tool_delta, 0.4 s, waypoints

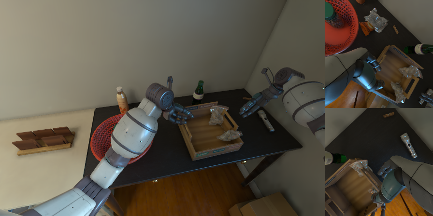R 458 592 589, -76 59 -28, 46 79 41, 72, tips 21 12 153, 30 105 154, 6 104 154. L 124 556 508, 86 51 6, 50 -80 -33, 36, tips 21 -30 153, 30 -86 155, 6 -86 155. Base. Head 12 44. Camera 1528, 0 69 72, 100 0 0

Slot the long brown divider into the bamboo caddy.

R484473501486485464500t500500500i500499500m500500500 L499472449498514461500t500500500i500500500m500500500 B500500500 E499500
